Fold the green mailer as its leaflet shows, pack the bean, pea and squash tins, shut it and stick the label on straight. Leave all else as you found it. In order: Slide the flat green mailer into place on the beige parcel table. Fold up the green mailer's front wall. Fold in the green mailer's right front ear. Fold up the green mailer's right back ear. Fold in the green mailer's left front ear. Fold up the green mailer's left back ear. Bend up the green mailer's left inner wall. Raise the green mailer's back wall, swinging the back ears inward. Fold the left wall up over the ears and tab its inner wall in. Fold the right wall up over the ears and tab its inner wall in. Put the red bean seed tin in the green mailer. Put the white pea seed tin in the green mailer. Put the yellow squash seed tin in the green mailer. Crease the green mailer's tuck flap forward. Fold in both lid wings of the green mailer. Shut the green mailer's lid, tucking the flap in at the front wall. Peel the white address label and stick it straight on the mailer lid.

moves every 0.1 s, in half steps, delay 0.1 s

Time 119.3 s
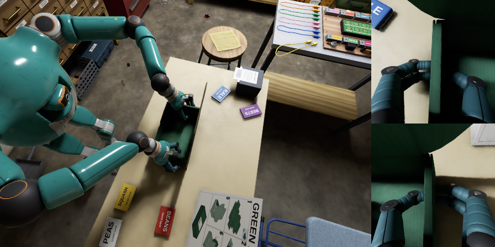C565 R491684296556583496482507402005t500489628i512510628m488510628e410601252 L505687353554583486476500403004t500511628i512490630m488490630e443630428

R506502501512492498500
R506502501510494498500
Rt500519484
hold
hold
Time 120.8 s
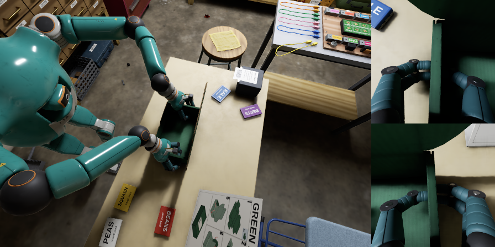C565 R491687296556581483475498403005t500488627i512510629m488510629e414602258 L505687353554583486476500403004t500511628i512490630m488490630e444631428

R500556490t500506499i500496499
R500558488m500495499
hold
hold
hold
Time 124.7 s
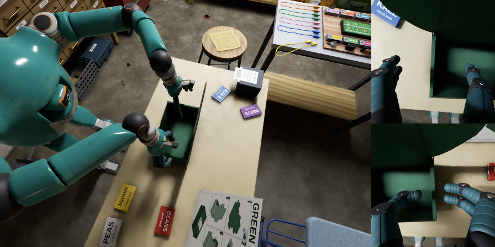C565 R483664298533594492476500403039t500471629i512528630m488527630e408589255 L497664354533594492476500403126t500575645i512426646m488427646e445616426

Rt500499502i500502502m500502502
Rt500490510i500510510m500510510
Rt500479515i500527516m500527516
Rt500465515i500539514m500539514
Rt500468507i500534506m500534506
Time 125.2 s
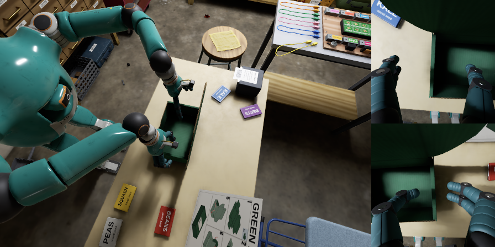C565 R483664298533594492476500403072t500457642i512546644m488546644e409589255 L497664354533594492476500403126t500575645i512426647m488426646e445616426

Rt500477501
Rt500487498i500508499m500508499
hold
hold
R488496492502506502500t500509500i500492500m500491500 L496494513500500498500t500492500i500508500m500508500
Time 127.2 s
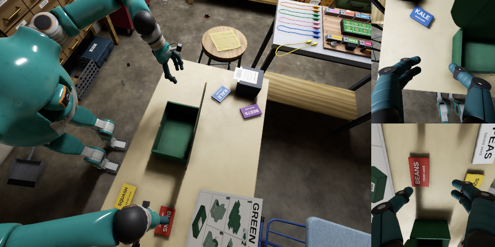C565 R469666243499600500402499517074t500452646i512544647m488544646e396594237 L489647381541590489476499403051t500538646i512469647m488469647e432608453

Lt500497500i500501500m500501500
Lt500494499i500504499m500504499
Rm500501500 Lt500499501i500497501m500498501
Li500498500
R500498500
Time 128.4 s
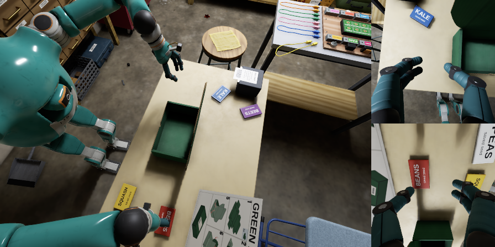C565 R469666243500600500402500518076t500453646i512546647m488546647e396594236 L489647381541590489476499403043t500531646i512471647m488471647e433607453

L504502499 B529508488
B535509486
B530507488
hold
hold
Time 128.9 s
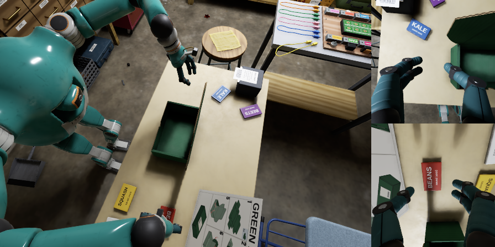C565 R480666238499600500402499522076t500453646i512546647m488546647e405594235 L506648375540591488472499404043t500531646i512471647m488471647e451608449

hold
hold
hold
hold
hold
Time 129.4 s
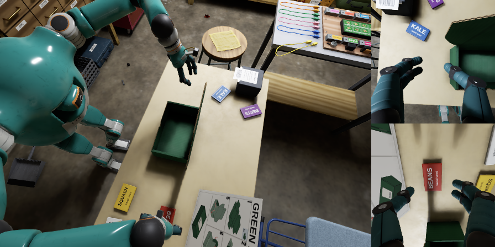C565 R478666238499600500402499522076t500453646i512546647m488546647e404594235 L504647375541590488472499404043t500531646i512471647m488471647e450608449

hold
hold
hold
R500516500
R502534502
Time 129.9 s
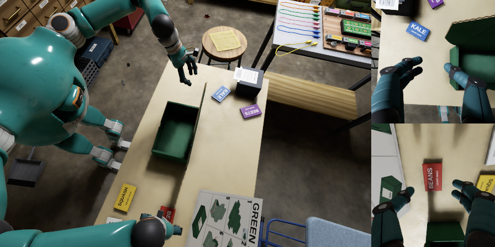C565 R478666238500600500402500522076t500453646i512546647m488546647e405594234 L504647375541590488472499404043t500531646i512471647m488471647e450607449

R505558503
R505574505
R503570504
R502554502
R500540500
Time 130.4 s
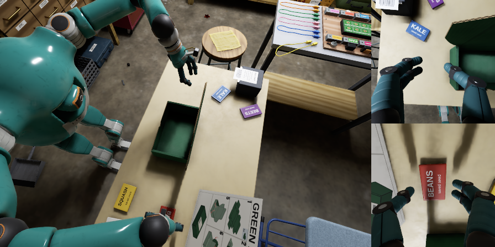C565 R479682239499600500402499522076t500453646i512546647m488546647e408602235 L504647375541590488472499404043t500531646i512471647m488471647e450608449

R500530500
R500516500
hold
hold
R500504500t500503500i500495500m500496500
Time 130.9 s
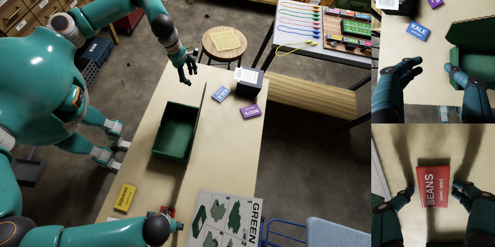C565 R479686239499600500402499522076t500453646i512546646m488546646e409603235 L504647375541590488472499404043t500531646i512471647m488471647e450608449

R500500500t500504500m500495500
hold
Rt500504500i500495500m500495500
Rt500504499i500495500m500495500
Rt500504499i500495500m500495500
Rt500505500i500495500m500495500
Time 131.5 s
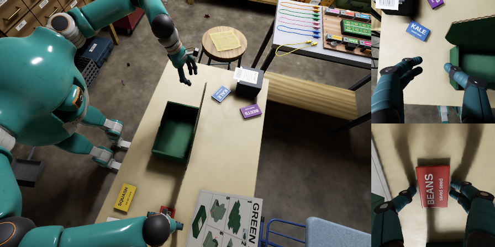C565 R479686239499600500402499522064t500459645i512541646m488539646e408603235 L504647375541590488472499404043t500531646i512471647m488471647e450608449

Rt500505500i500495500m500495500
Rt500505500i500495500m500495500
Rt500501500i500495500m500495500
Ri500499500m500499500
Rt500508499i500496499m500495499
Rt500515498i500491499m500491499
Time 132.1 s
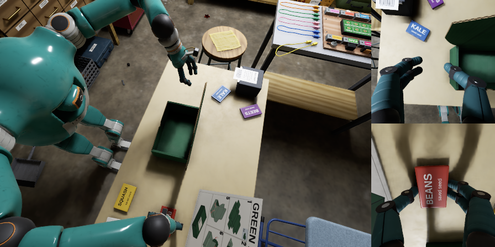C565 R479686239499600500402499522056t500463645i512536646m488535646e408603235 L504647375541590488472499404043t500531646i512471647m488471647e450608449

Rt500520496i500487498m500487498
R500498500t500518496m500486498
R500492500t500518495i500485497m500484497
R500482500t500518496i500485498
R500458500
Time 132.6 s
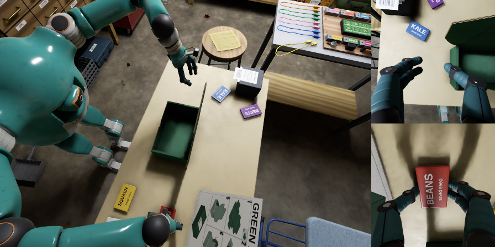C565 R479685239499600500402499522053t500465645i512536646m488535646e408602235 L504647375541590488472499404043t500531646i512471647m488471647e450608449

R499434506
R496418531e489452506
R492416563
R490426594
R488444614500502500500
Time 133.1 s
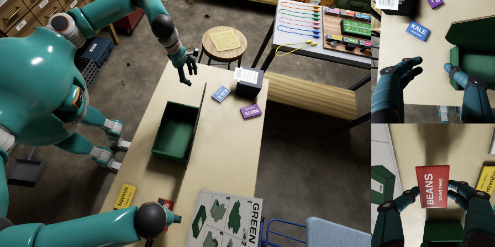C565 R478665251500600500402500522053t500465645i512536647m488535646e405591236 L504647375541590488472499404043t500531646i512471647m488471647e450608449

R491462628
R491474632e527470542
R491480632e530470549
R494482634e536476556
R502488632e541484565
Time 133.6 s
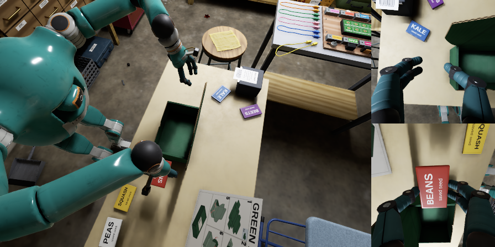C565 R475657286500600500403500523053t500465645i512536647m488535646e412583248 L504647375541590488472499404043t500531646i512471647m488471647e450607449

R513492628e548492576
R536506611502502500500e553508583
R554520589
R550522559
R534514536
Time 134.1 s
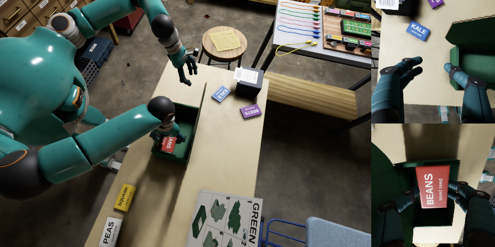C565 R484660313500600500403500523053t500465645i512536647m488535646e425586268 L504647375541590488472499404043t500531646i512471647m488471647e450608449

R515506515
R505502503
hold
hold
hold
R500512500
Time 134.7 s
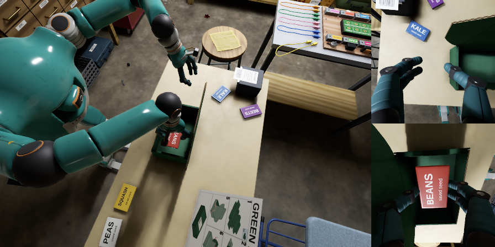C565 R486661315500600500403500523053t500465645i512536647m488535646e426587271 L504647375541590488472499404043t500531646i512471647m488471647e450608449

R498528500
R498552498
R500568498
R500578500
R500574502
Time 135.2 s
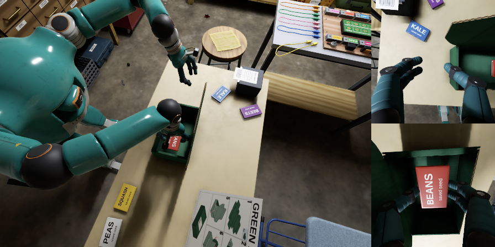C565 R486673314500600500403500523053t500465645i512536647m488535646e429594271 L504647375541590488472499404043t500531646i512471647m488471647e450608449

R500560500
R500544498
R500530500
R500518502
R500508500
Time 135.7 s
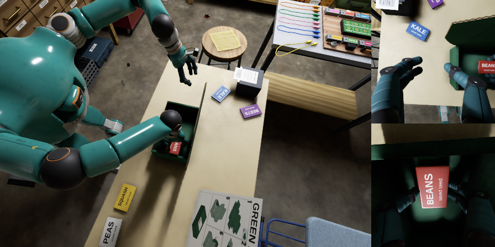C565 R486685315500600501403500523053t500465645i512536646m488535646e430600271 L504647375541590488472499404043t500531646i512471647m488471647e450608449

hold
hold
Rt500509498i500492499m500492499
Rt500501500i500500501m500500501
R500502500t500499500i500502500m500502500
Rt500498500i500503500m500503500
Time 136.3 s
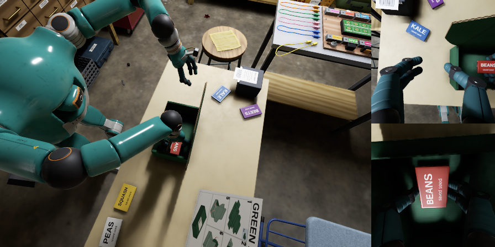C565 R486685315500600501403500523056t500463646i512536647m488536647e430600271 L504647375541590488472499404043t500531646i512471647m488471647e450608449

Rt500497500i500504500m500504500
R498500498t500494500i500506500m500506500
R498490498i500506500m500506500
R498472500t500497500i500506500m500506500
R500440500i500501500m500501500
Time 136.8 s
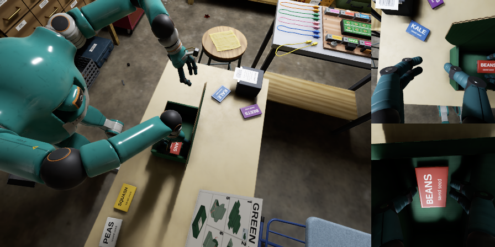C565 R486684314500600501403500523067t500458645i512542646m488542647e430600271 L504647375541590488472499404043t500531646i512471647m488471647e450608449

R500414498i500499500
R494398491e478440492
R484398479m500499500
R462422444500498500500m500499500
R439452410
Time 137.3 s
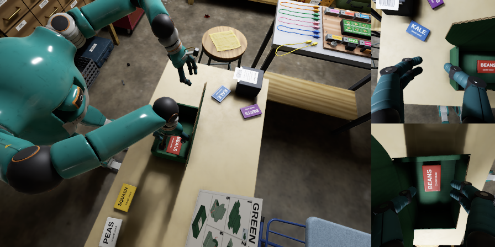C565 R482659309501600500403501523068t500457645i512542646m488542647e423585264 L504647375541590487472499404043t500531646i512471647m488471647e450608449

R427474390500498502500
R425484388500498502500
R427496388498496502500
R427504388e412496417
R425508388
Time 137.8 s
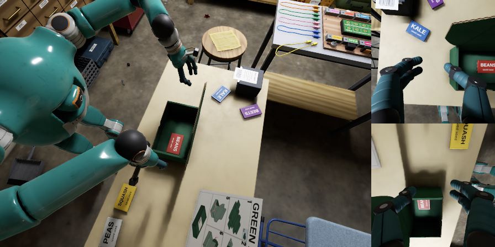C565 R462656279500600500402500521068t500457645i512542646m488542647e401581238 L504647375541590487472499404043t500531646i512471647m488471647e450608450

R425508390500498500500
R425508388
R425510388500498502500
R427516390500496502500
R428524392
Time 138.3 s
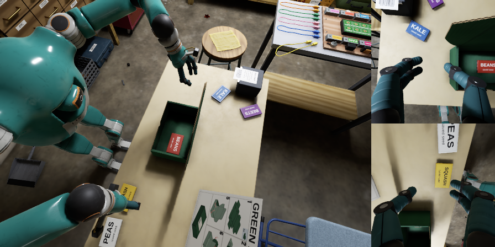C565 R442658249500600501402500518068t500457645i512542646m488542647e373588221 L504647375541590487472499404043t500531646i512471647m488471647e450608450

R433534399498498500500
R442538412
R457530435
R474518460
R490508482
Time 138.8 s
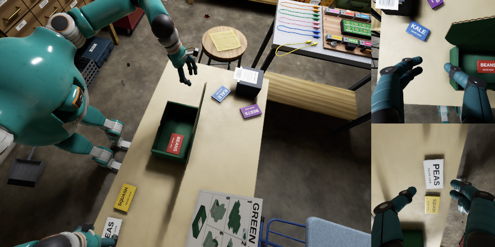C565 R429666229500600501402500517068t500457645i512542646m488542647e356595216 L504647375541590488472499404043t500531646i512471647m488471647e450608450

R497504495
hold
hold
R502514502500498500500t500496500i500504500m500504500
R503532504t500495500
R503558505
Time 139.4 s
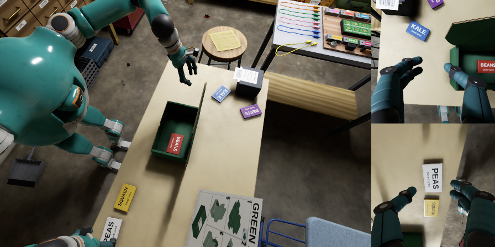C565 R429669228500600500401500516071t500456646i512543646m488543647e356595216 L504647375541590488472499404043t500531646i512471647m488471647e450608449

R503574505500500502500e525498501
R503568504e529498502
R502550502
R498540500
R498530500
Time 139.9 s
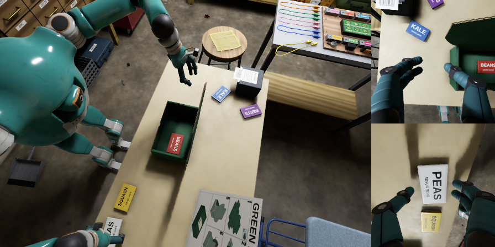C565 R429685229499600501401499516076t500453645i512546646m488546647e362596216 L504647375541590488472499404043t500531646i512471647m488471647e450608449

R500516500
hold
hold
hold
R498504500t500504500i500495500m500495500
R498498500t500505500
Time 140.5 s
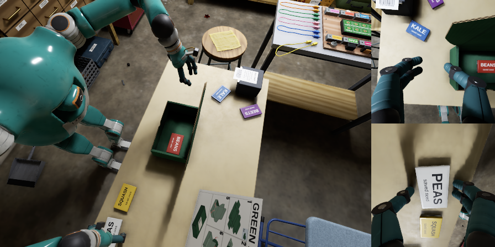C565 R429686229499600501401499516076t500453645i512546646m488546646e363596216 L504647375541590488472499404043t500531646i512471647m488471647e450608449

R500496500i500494500m500495500
Rt500505500i500495500m500495500
Rt500505500i500495500m500495500
Rt500505500i500495500m500495500
Rt500505500i500495500m500495500
